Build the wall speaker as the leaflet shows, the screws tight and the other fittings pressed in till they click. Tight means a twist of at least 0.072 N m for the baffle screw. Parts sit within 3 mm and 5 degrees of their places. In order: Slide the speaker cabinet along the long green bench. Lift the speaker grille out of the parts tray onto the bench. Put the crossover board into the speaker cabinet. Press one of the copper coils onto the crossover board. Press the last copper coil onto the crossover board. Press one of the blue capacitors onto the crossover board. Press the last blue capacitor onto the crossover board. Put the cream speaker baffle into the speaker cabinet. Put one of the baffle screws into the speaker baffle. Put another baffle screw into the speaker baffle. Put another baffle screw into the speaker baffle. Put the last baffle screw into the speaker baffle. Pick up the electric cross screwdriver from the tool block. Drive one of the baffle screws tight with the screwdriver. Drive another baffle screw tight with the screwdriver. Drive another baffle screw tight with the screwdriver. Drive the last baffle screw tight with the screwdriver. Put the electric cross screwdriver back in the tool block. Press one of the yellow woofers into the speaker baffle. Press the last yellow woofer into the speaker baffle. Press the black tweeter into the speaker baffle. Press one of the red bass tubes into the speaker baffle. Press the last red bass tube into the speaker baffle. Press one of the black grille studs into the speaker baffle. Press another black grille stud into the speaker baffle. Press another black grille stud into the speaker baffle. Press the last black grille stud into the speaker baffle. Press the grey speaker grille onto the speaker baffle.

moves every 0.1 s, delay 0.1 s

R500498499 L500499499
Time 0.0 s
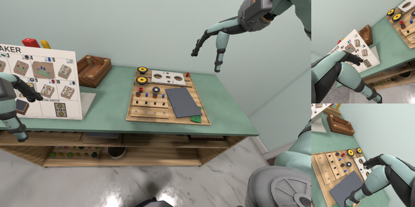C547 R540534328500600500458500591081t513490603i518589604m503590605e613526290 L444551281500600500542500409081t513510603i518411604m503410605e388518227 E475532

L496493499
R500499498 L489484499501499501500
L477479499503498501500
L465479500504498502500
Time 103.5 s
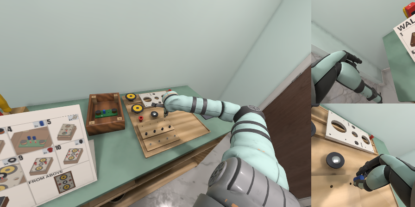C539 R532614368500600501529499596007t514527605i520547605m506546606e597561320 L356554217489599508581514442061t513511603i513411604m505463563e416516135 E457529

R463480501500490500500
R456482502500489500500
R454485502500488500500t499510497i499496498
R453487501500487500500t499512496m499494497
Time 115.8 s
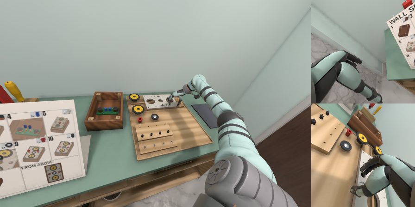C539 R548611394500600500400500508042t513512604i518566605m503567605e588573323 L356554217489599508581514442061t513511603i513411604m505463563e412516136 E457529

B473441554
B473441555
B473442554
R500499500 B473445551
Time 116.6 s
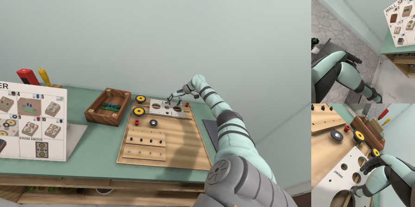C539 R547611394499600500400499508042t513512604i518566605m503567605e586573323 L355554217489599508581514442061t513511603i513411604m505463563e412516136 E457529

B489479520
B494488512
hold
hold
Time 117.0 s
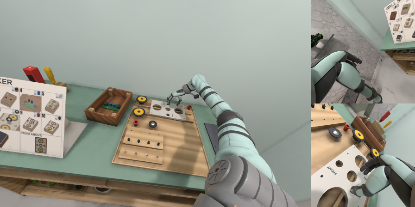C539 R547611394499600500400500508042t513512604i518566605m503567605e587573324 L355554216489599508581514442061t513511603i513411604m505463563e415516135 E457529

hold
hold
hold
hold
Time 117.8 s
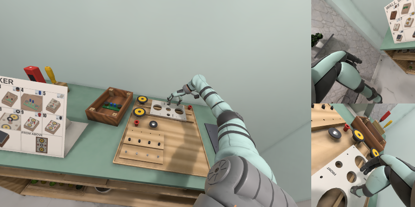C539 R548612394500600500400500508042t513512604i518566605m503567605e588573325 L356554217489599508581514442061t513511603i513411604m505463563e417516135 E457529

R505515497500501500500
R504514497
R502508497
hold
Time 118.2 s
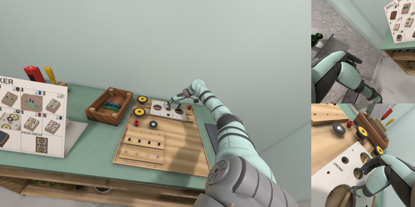C539 R550618393500600500400500508042t513512604i518566605m503567605e589576323 L356554217489599508581514442061t513511603i513411604m505463563e416516135 E457529

R500498499
hold
R500499499
R501506500
R501512500
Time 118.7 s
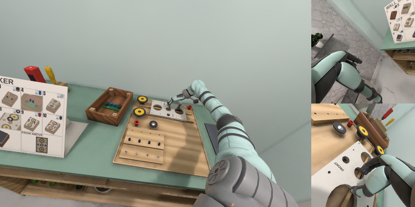C539 R550619393500600500400500508042t513512604i518566605m503567605e589577323 L356554217489599508581514442061t513511603i513411604m505463563e416516135 E457529

R501513500
R501511499
R500506499
hold
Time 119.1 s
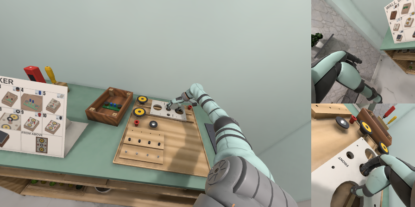C539 R550625393500600500400500508042t513512604i518566605m503567605e587580323 L356554217489599508581514442061t513511603i513411604m505463563e416516135 E457529

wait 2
Rt500506500i500495500m500495500
R501498499
Ri500495500m500495500
Rt500504500i500495500m500495500
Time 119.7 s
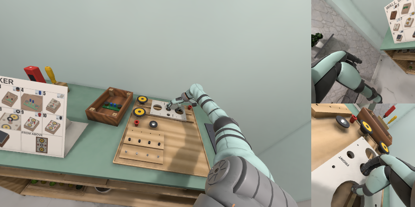C539 R550625393500600500400500508035t513516604i518563605m503563605e587580323 L356554217489599508581514442061t513511603i513411604m505463563e417516135 E457529

Rt500504500i500495500m500496500
Rt500504500i500495500m500495500
Rt500504500i500495500m500501500
Rt500505499i500497499m500499499
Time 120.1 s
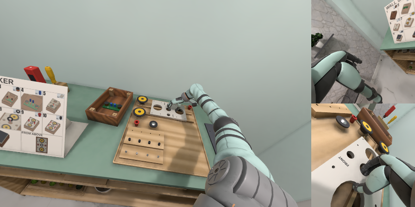C539 R550625393500600500400500508026t513520605i517558605m504559605e587580323 L356554217489599508581514442061t513511603i513411604m505463563e417516135 E457529

Rt501516495i500491497m500495498
Rt502525491i500485494m500491497
Rt502519494i500488496m500493498
Rt502519494i499487496m500492498
Rt502520494
Rt502521493i500486496
Rt502523492i500485495
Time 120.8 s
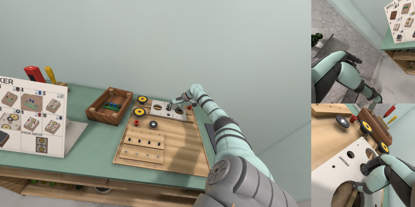C539 R550625393500600500400500508022t513522604i517556605m504557605e587580323 L356554217489599508581514442061t513511603i513411604m505463563e417516135 E457529

hold
Rt502524492i500484495
R500492498t502524491m500492497
R500481498t502525490
R493470497500503500500t503526490i499482494m500491497
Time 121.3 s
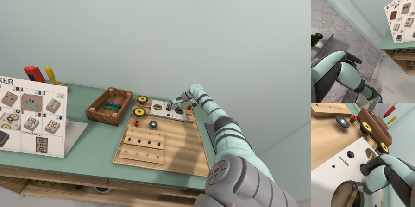C539 R550625393500600500400500508022t513522604i518556605m504557605e588579323 L356554217489599508581514442061t513511603i513411604m505463563e416516135 E457529

R482462494500509500500t503527490i499481493
R473461492501513500500t503526490
R467466490500515501500m500490496
R465472489500517501500
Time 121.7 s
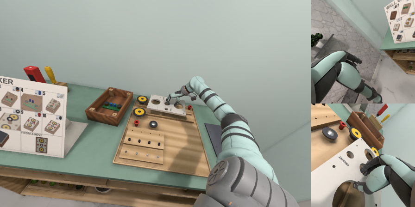C539 R543611391501600500402501520022t513523604i518556605m504558605e592573322 L356554217489599508581514442061t513511603i513411604m505463563e416516135 E457529

R464477490500518501500
R463480490500518502500
R464483490500517502500
R464486490500517501500
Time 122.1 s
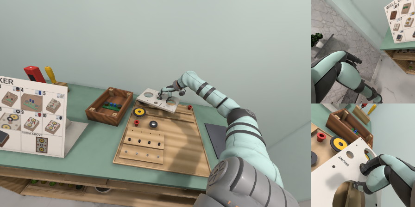C539 R527601387500600500411500546022t513523604i518556605m505558605e594565322 L356554217489599508581514442061t513511603i513411604m505463563e416516135 E457529

R464488490501518501500
R464490490501518501500
R464493490500517501500
R464494490500517501500
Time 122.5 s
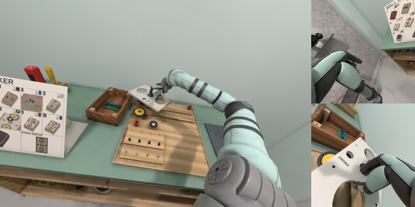C539 R511597383500600500427500568022t513523604i518556605m505558605e589560326 L356554217489599508581514442061t513511603i513411604m505463563e417516135 E457529

R464495490500517501500
R464496490500518501500
R464497490500518501500
R465499490500517501500
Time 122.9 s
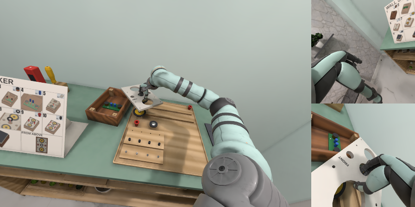C539 R495596379500600500447501585022t513523604i518556605m505558605e576563332 L356554217489599508581514442061t513511603i513411604m505463563e417516135 E457529

R465500489501517501500
R464500490501518500500
R464501490500518500500
R464502490500517501500t504526489m499490496
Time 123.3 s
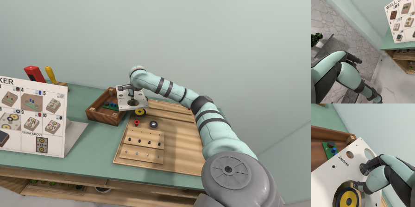C539 R478597374500600500472500596022t513523604i518556605m505558605e557567337 L356554216489599508581514442061t513511603i513411604m505463563e417516135 E457529

R465502489501517501500
R466503489501517501500
R466505490500517501500
R471509492500514500500
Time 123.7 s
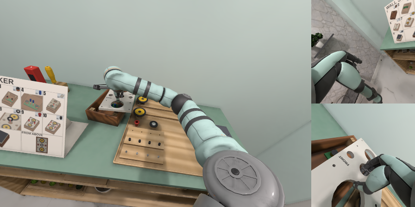C539 R462599370500600500499500600022t514523604i518556605m504558605e537568337 L356554216489599508581514442061t513511603i513411604m505463563e417516135 E457529

R480513494501510500500
R490512496501506501500
R497504498
hold
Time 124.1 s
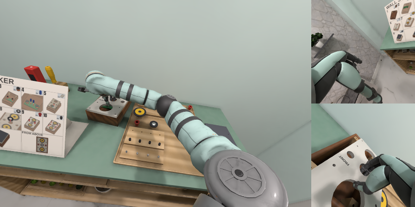C539 R453605368500600500515500599022t514523604i518556605m504558605e524570333 L356555216489599508581514442061t513511603i513411604m505463563e418516135 E457529

hold
R502498499
R500499503500500499500
R498500510
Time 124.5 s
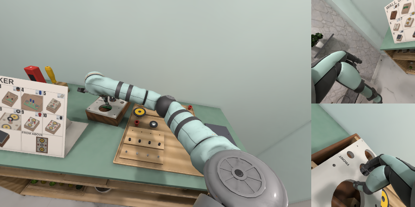C539 R452605367499600500515500599022t514523604i518556605m504558605e523570333 L356554216489599508581514442061t513511603i513411604m505463563e417516135 E457529

R496501514501499498500
R495503517502499497500
R495502517502499498500
R496501516501499498500
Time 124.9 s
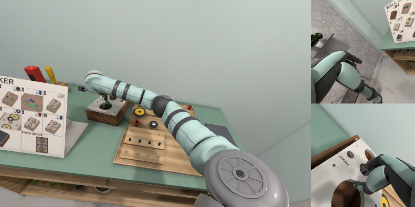C539 R450607374503600501515499599022t514523604i518556605m504558605e519570332 L356554216489599508581514442061t513511603i513411604m505463563e417516135 E457529

R497502511
R499502505501499500500
R501502501
R502502499
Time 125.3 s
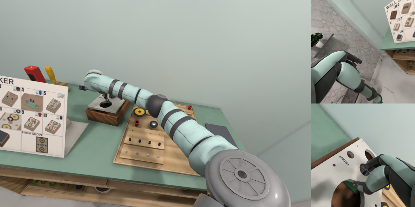C539 R448609379505600501513498599022t514523604i518556605m504558605e515569330 L356554216489599508581514442061t513511603i513411604m505463563e418516134 E457529

R502501499
R502500501
R502498502
R502497502t502526490i499480492
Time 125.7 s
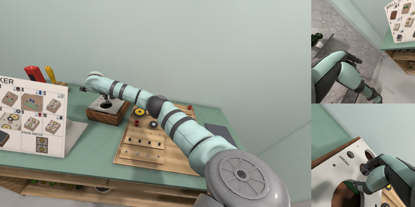C539 R448610379505600502513498599022t514523604i518556605m504558605e515569330 L356554216489599508581514442061t513511603i513411604m505463563e418516134 E457529

R502498501501500500500
R502500500502500500500
R502501499502500500500
R502501499503500499500
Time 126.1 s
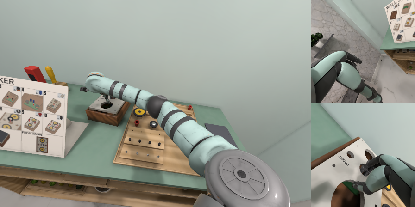C539 R448611380505600503513497599022t514522604i519556605m504557605e515570330 L356554216489599508581514442061t513511603i513411604m505463563e418516135 E457529

R501500499
R500499499
R499498500
R499497500
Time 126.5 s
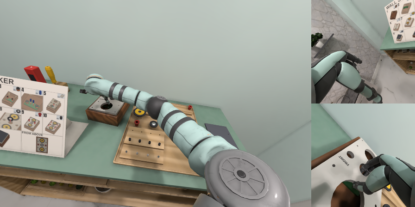C539 R448612380506600505513494599022t514522604i519556605m504557605e514570330 L356554216489599508581514442061t513511603i513411604m505463563e417516135 E457529

R500498499501500501500
R501499499501500503500
R501500499500500503500
R502500499500500503500
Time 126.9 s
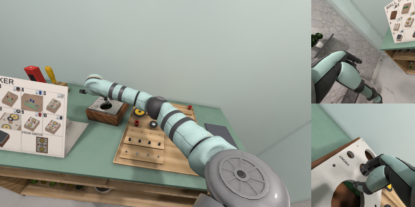C539 R447612380504600506513494599022t514522604i519556605m504557605e514571330 L356554216489599508581514442061t513511603i513411604m505463563e417516135 E457529

R502501499501500503500
R503501498
hold
hold
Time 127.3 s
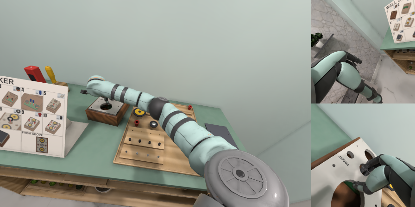C539 R448613380500600506514494599022t514522604i519556605m504557605e517572330 L356554216489599508581514442061t513511603i513411604m505463563e417516135 E457529

hold
R502500499t501514496i499490497m500495498
Rt500501500i500499500m500499500
Rt500499500i500501500m500501500
Rt500498500i500501500m500501500
Rt500498500i500501500m500502500
Rt500498500i500502500m500502500
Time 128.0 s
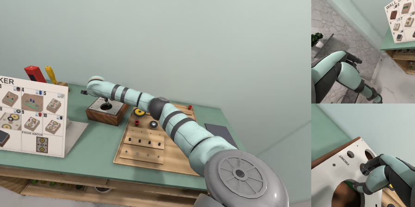C539 R448613380501600506514494599026t514520604i518558606m504559605e517572331 L356555216489599508581514442061t513511603i513411604m505463563e417516135 E457529

Rt500492500i500508500m499508500
Rt499493500m499508500
Rt499495500i500505500m499504500
hold
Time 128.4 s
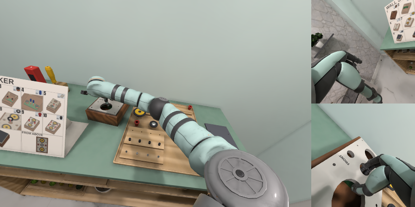C539 R448613379501600506514494599038t514514604i518565606m504566605e517572331 L356554216489599508581514442061t513511603i513411604m505463563e417516135 E457529

Rm500498500
Rm500499500
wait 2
Ri499500500
hold
R501495499
R501489499
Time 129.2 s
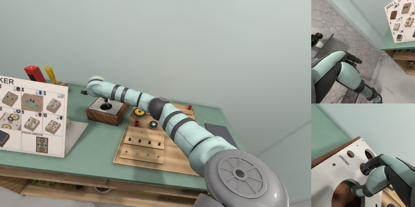C539 R448613379501600506514494599041t513512604i517566606m503566605e517572330 L356554216489599508581514442061t513511603i513411604m505463563e417516135 E457529

R502485500
R502484500
R502487499
hold
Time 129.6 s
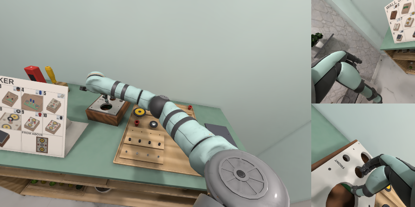C539 R448608380501600506514494599041t513512604i517566606m503566605e517570331 L356554216489599508581514442061t513511603i513411604m505463563e417516135 E457529

hold
hold
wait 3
R503498500
hold
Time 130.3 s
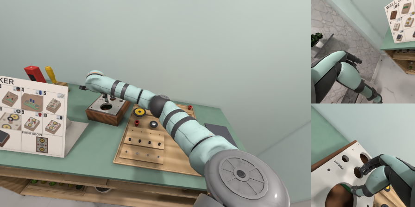C539 R448607379501600506514494599041t513512604i517566606m503566605e517569331 L356554216489599508581514442061t513511603i513411604m505463563e417516135 E457529

R502499499
R501499499
hold
Rt500498501i500503501m500496498
Rt499491501i498511501m500483489
Rt500483500i497518499m501473473
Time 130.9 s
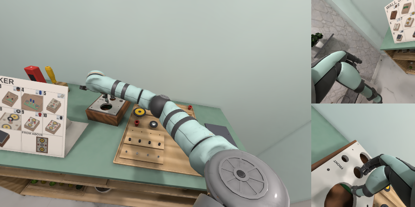C539 R448607380501600506514494599042t513512604i517567606m503565605e517570331 L356554216489599508581514442061t513511603i513411604m505463563e417516135 E457529

Rt500481498i496518497m502478466
Rt500486498m501488473
hold
Rm500498494
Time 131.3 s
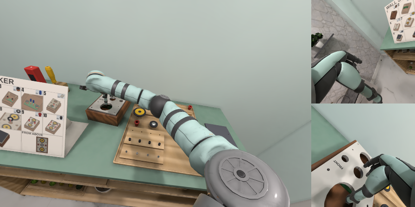C539 R448607380501600506514494599057t513493604i513587604m505537570e517570331 L356554216489599508581514442061t513511603i513411604m505463563e417516135 E457529

Rt500499500m500500496
hold
R502498499500499500500t500505501i499496501
R503493495500497499500t500512501i499487501
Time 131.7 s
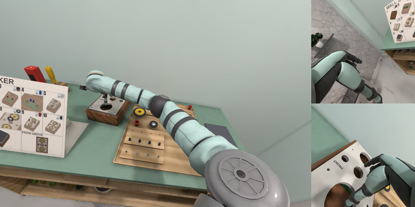C539 R448607380501600506514494599060t512489603i513588604m505536563e517570331 L356554216489599508581514442061t513511603i513411604m505463563e417516135 E457529

R505488490500493498500t500512501i500483502
R507488483501489497500t500512500i500486500
R509491478502485497500t500512500i500488500
R510495475501483496500t500512500i500489500
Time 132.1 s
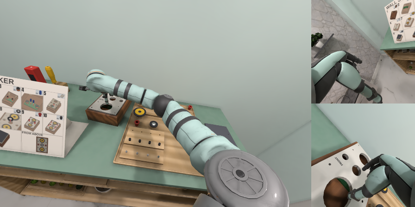C539 R450604375503600508503492600039t513503605i512572605m505536563e522570333 L356554216489599508581514442061t513511603i513411604m505463563e417516135 E457529

R511498474501483495500t500512500i500488500
R510500474501482495500t500510500i500490500
R510501474501482495500t500509500i500494500
R510501474501482495500t500502499i500495499e518499503
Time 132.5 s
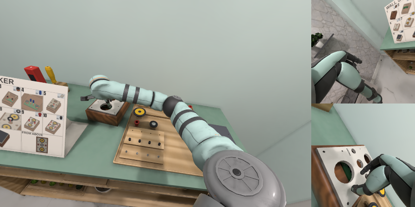C539 R454603364507599512476490596018t513517605i512558605m505536563e532571336 L356554216489599508581514442061t513511603i513411604m505463563e417516135 E457529

R510501474501482495500t501517495i503480493m500500498
R510501474502482495500t500503500i500499500m500501500
R510501474502482495500t501514496i502489496m500500499
R510502474501482495500t500495502i499510503m500500501
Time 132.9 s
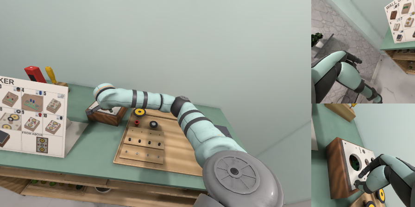C539 R458604353510598518449490586000t513528603i514546602m505536562e539571337 L356555217489599508581514442061t513511603i513411604m505463563e417516135 E457529

R510502474501482496500i499508502
R510501474501483496500
R510501474501483495500
R510502474501482495500
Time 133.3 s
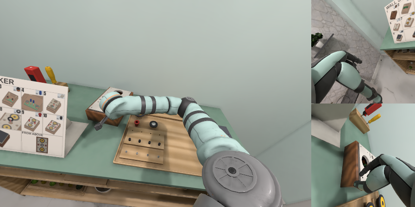C539 R462605342511597524427492568008t513525604i513554605m505536563e546571337 L356555217489599508581514442061t513511603i513411604m505463563e417516135 E457529

R510503474501482495500
R510504475502483495500
R510507475501483496500
R508510479501486496500
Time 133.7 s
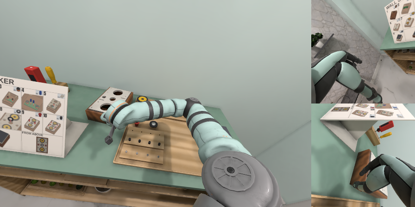C539 R466607330511595530411496545010t513523605i513555605m505536563e550572337 L356555217489599508581514442061t513511603i513411604m505463563e417516135 E457529

R507513485501490497500
R504510492500494498500
hold
hold
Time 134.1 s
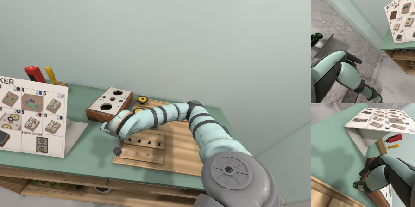C539 R469612324511594533405500530010t513523605i513555605m505536563e553574336 L356555217489599508581514442061t513511603i513411604m505463563e417516135 E457529

hold
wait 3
R500498500
hold
hold
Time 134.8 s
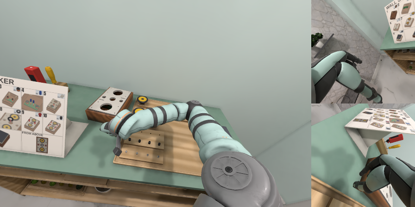C539 R469612324511594533405501530010t513523605i513555605m505536563e553574336 L356555217489599508581514442061t513511603i513411604m505463563e417516135 E457529

hold
B501503496
B502508489
B504515480
B506522471
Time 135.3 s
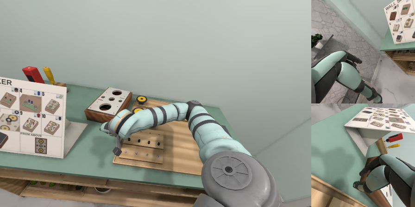C539 R468612324511594532405500530010t513523605i513555605m505536563e552574336 L356554217489599508581514442061t513511603i513411604m505463563e416516135 E457529

B508528463
B509533455
B511539447
B513544441
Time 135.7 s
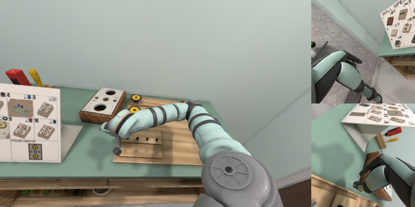C539 R468612324511594532405501530010t513523605i513555605m505536563e552574336 L356555217489599508581514442061t513511603i513411604m505463563e416516135 E457529

B515548435
B516551430
R500499500 B517553426
B518556423
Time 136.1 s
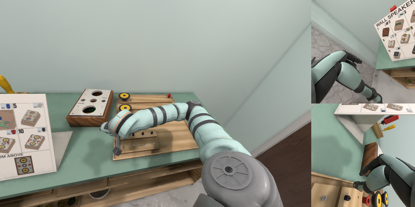C538 R468612324511594533405500530010t513523605i513555605m505536563e552574337 L356555217489599508581514442061t513511603i513411604m505463563e416516135 E457529

B519557422
B519558421
B519558421
B518556423
